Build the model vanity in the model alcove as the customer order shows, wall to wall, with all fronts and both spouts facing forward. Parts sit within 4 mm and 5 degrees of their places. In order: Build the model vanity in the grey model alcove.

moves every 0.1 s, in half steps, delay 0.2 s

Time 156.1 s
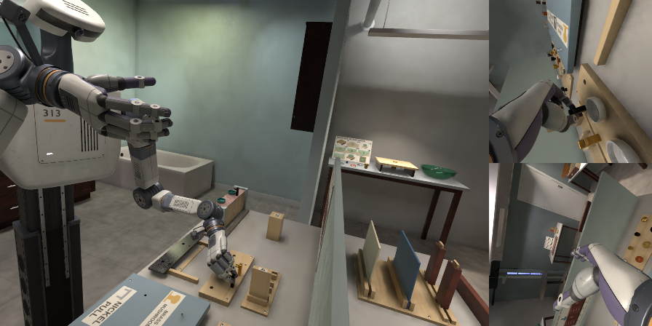C513 R460506361588488546546543422096t515488623i521606624m504606625r487607622l472604602e384572324 L502635422572565475533500594001t515466624i517444626m506457570r490460562l479460556e411608500

Lm500500497r500499497l500500498
L500492500
L500476500m500500497r500499498l500499498e501502496
L500456506e502500499
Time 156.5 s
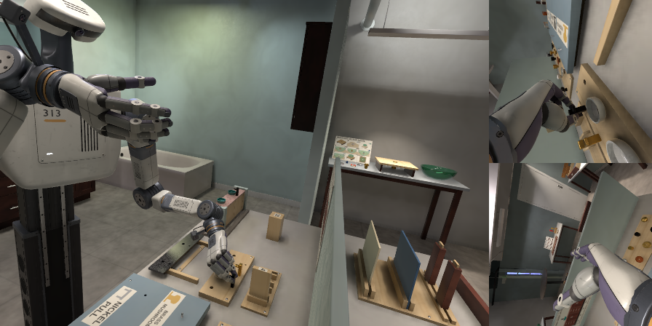C513 R460506361588488546546543422096t515488623i521606624m504606625r487607622l472604602e384572324 L502635422572565475533500594001t515466624i517444626m506457567r490460559l479460554e411608500

L498440515m500499498r499499498e505496511
L494434537e502490531
L491434565m500499498r500499499l500499499e494480552
L487444589e483472567
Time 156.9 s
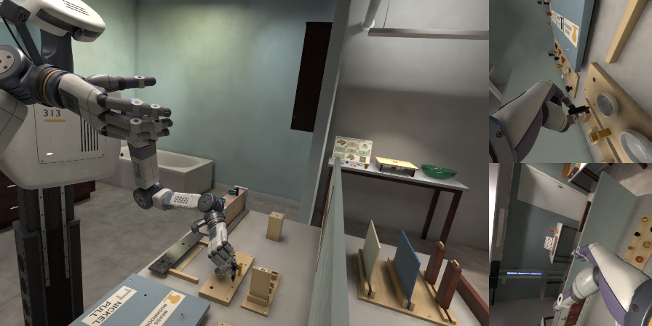C513 R460506361588488546546543422096t515488623i521606624m504606625r487607622l472604602e384572324 L502627423572565475533500594001t515466624i517444626m506456564r490459557l478459552e411607501

L486456599501500498500e475466573
L485464602e468462571
L485468602e464458564
L485470604e460456557
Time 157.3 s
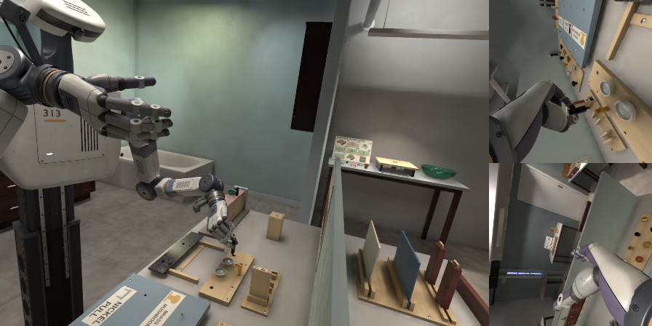C513 R460506361588488546546543422096t515488623i521606624m504606625r487607622l472604602e384572324 L500615440572564475533499594002t515466624i517444626m506455563r490458556l478458551e408602514

L486470606502500499500e460458549
L486470606e461460540
L486470606e462464534
L486472606502500499500e464466527
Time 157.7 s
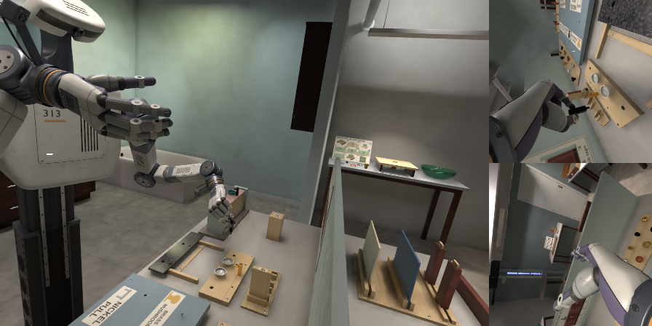C513 R460506361588488546546543422096t515488623i521606624m504606625r487607622l472604602e384572324 L496608462573564475534498594002t515466624i517444626m506455562r490458556l478458551e400593526

L486472606
L486472606
L486472606
L485478604502500499500
